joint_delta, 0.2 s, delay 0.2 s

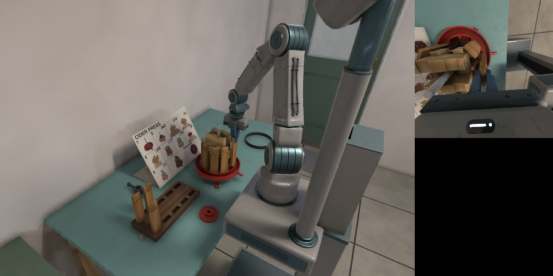R joints 61 16 27 132 -12 35 66, 346 -212 250, -1 1 -100, -100 2 1, 11. Torso joints 597. Base. Camera -82 738 894, 45 -72 -53, -85 -53 1

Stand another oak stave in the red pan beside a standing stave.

R475532481496472471529489 B500500500
